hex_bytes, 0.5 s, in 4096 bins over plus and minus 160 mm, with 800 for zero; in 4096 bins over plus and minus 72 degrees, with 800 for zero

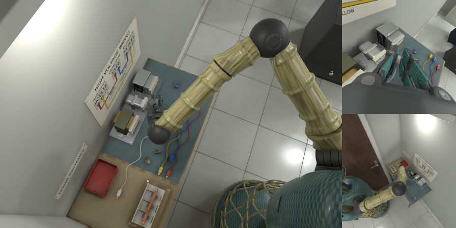R -28 1077 485, -7 58 81, 100 0 9, 13. Camera 1229, 3 93 37, 100 -3 0

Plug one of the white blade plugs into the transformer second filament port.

7937735D4AE18035F6FFF
